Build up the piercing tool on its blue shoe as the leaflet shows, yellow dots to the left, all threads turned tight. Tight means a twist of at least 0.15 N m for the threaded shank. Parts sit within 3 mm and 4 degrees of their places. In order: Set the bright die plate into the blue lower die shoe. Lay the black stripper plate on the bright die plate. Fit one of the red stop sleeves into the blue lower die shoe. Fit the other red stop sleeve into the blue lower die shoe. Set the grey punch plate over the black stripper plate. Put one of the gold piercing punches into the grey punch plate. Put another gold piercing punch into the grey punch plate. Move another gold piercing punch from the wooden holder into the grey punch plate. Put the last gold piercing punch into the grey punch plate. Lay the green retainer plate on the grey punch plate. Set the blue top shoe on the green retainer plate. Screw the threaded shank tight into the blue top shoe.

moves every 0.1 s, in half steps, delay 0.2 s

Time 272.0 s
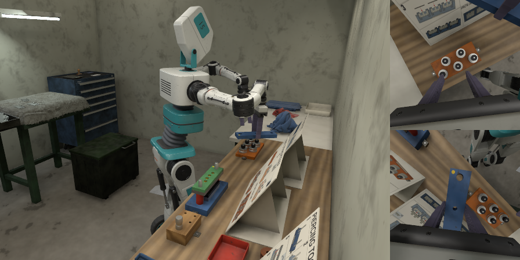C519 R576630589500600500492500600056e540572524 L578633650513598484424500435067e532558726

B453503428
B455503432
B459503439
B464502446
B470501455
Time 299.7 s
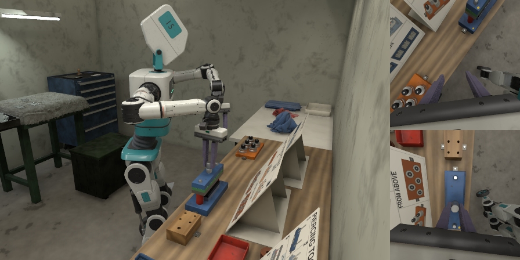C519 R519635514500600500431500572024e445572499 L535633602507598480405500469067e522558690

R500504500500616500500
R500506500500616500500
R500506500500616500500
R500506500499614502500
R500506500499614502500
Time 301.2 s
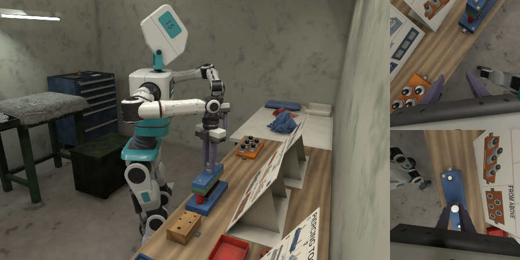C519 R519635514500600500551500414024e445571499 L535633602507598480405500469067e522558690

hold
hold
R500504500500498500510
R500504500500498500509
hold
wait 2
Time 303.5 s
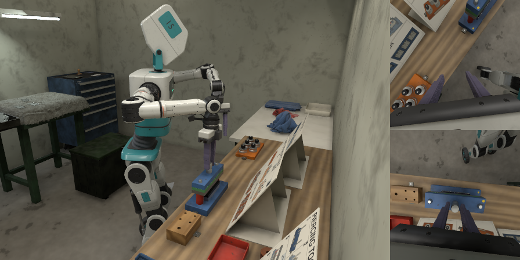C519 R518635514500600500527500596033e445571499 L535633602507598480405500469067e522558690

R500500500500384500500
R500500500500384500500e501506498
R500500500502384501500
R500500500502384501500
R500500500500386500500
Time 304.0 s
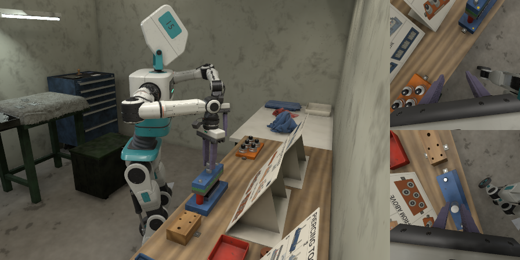C519 R519635514500600500418500557033e445572499 L535633602507598480405500469067e522559690

R500500500500386500500
R500500500500384500500
R500500500500384500500
R500500500500384500500
R500500500500384500500
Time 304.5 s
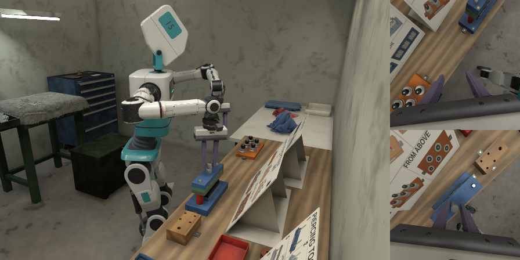C519 R519635514500600500408500462033e445572499 L535633602507598480405500469067e522559690

R500500500500392500467
R500500500500434500500
hold
R500500500499498502500
hold
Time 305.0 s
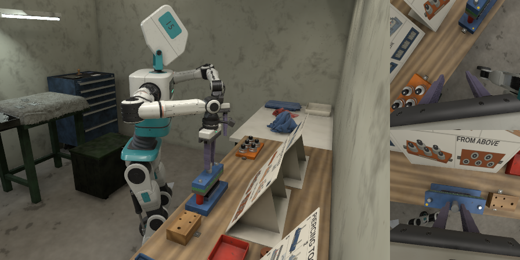C519 R519635514500600500457500410025e445571499 L535633602507598480405500469067e522559690

R500500500500500500500
hold
hold
R500502500500550500500
R500504500500598500500
R500504500500614500500
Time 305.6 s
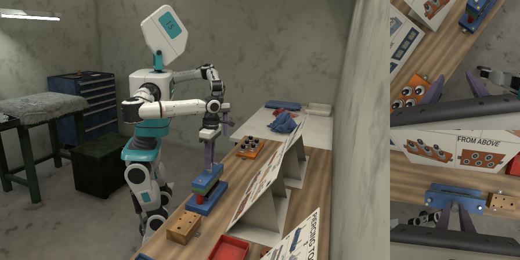C519 R519635514500600500453500412024e445572499 L535633602507598480405500469067e522559690

R500504500500616500500
R500504500500616500500
R500504500500616500500
R500504500500616500500
R500504500500616500500
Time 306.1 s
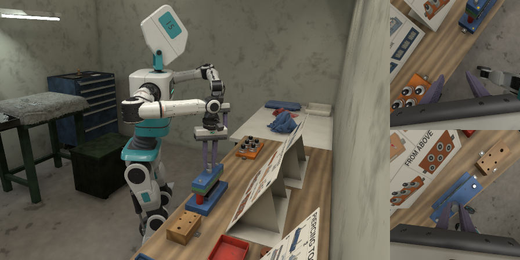C519 R519635514500600500400500502024e445571499 L535633602507598480405500469067e522559690

R500504500500616500500
R500504500500616500500
R500504500500616500500
R500504500500616500500
R500504500500616500500
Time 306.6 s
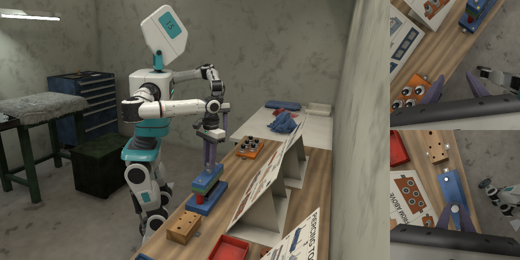C519 R519635514500600500468500595024e445571499 L535633602507598480405500469067e522559690

R500504500500616500500
R500504500500616500500
R500504500500616500500
R500504500500616500500
R500504500500616500500
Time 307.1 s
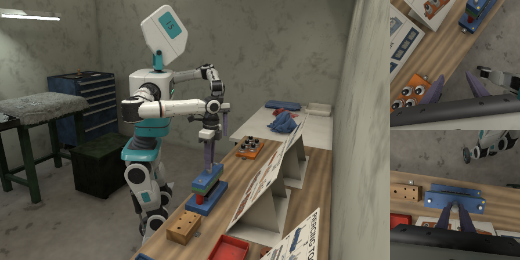C519 R519635514500600500563500578024e445571499 L535633602507598480405500469067e522559690

R500504500500616500500
R500504500500616500500
R500504500500616500500
R500504500500616500500
R500504500500614500500
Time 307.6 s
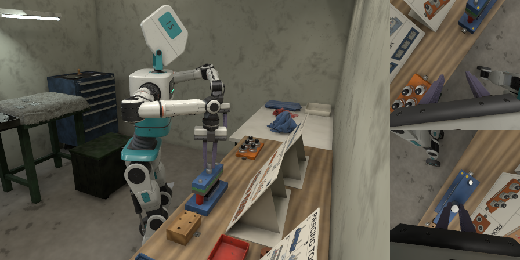C519 R519636514500600500597500478024e445571499 L535633602507598480405500469067e522559690

R500504500500606500500
R500504500500566500500
R500504500500524500500
hold
hold
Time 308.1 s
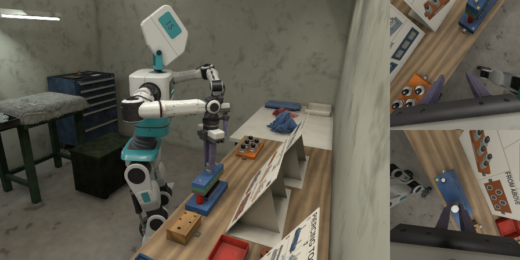C519 R519636514500600500547500412024e445571499 L535633602507598480405500469067e522559690

R500504500500498500510
R500504500500498500509
hold
hold
R500502500500500500500
hold
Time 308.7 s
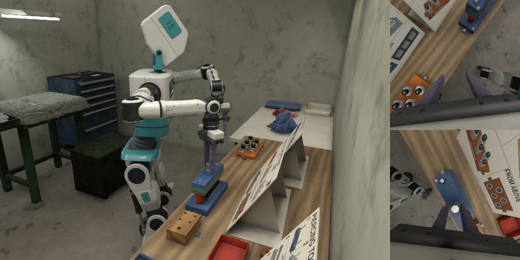C519 R519636514500600500547500412033e445571499 L535633602507598480405500469067e522559690

hold
R500498500500450500500
R500496500500400500500
R500498500500386500500
R500500500500386500500
R500500500500384500500
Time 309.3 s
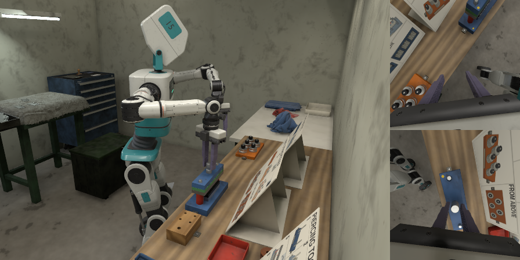C519 R519636514500600500583500444033e445571499 L535633602507598480405500469067e522559690

R500500500500384500500
R500500500500384500500
R500500500500384500500
R500500500500384500500
R500500500500384500500
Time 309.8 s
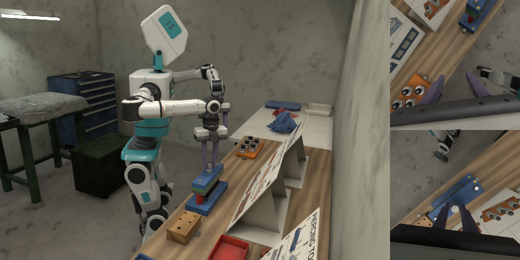C519 R518636514500600500587500550033e445571499 L535633602507598480405500469067e522559690

R500500500500384500500
R500500500500386500500
R500500500502386501500
R500500500502384501500e501506498
R500500500500384500500
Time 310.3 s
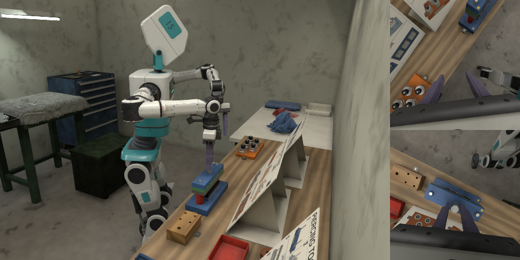C519 R518636514500600500494500600033e445571499 L535633602507598480405500469067e522559690

R500500500500384500500
R500500500500384500500
R500500500500384500500
R500500500500384500500
R500500500500386500500
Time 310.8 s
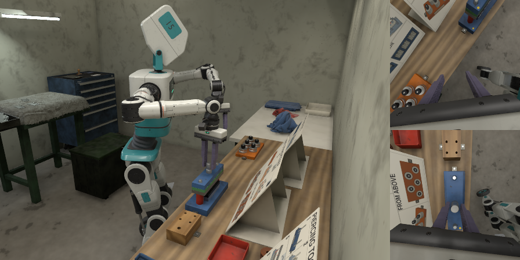C519 R519636514500600500407500538033e445571499 L535633602507598480405500469067e522559690

R500500500500386500500
R500500500500384500500
R500500500499384502500
R500500500499392502467
R500500500500434500500
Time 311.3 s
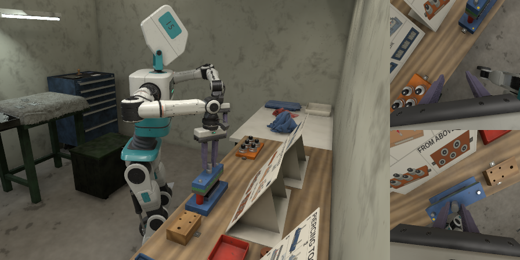C519 R518636514500600500425500434033e445571499 L535633602507598480405500469067e522559690

R500500500500478500500
hold
hold
hold
hold
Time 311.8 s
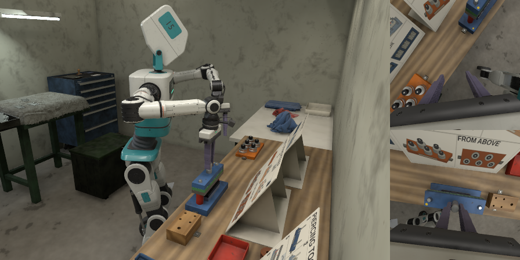C519 R518636514500600500458500409024e445571499 L535633602507598480405500469067e522559690

hold
R500502500500550500500
R500504500500600500500
R500504500500614500500
R501504498500614500500
R501504498500616500500
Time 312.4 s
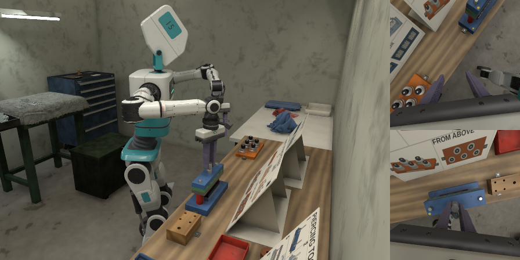C519 R518636514500600500414500449024e445571499 L535633602507598480405500469067e522559690

R501504498500616500500
R501504498500616500500
R500504500500616500500
R498504499500616500500
R498504499500616500500
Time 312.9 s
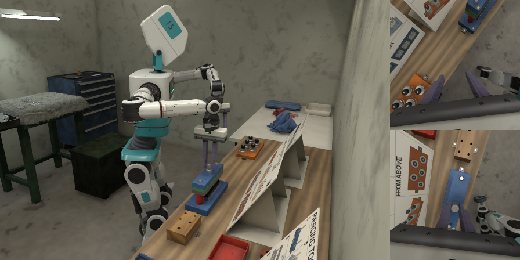C519 R519636514500600500416500555024e445571499 L535633602507598480405500469067e522559690

R498504499500616500500
R498504499500616500500
R498504499499616502500e501506498
R498504499499614502500
R498504499500614500500
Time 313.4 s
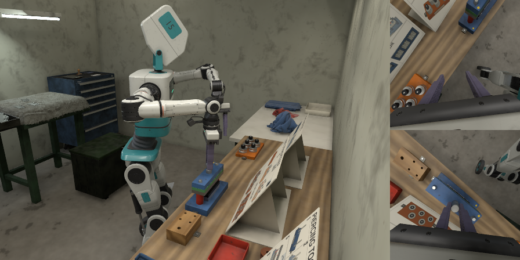C519 R519636514500600500513500599024e445571499 L535633602507598480405500469067e522559690

R498504499499616502500
R498504499499616502500
R497504501500616500500
R499504502500618500500
R500504500500620500500
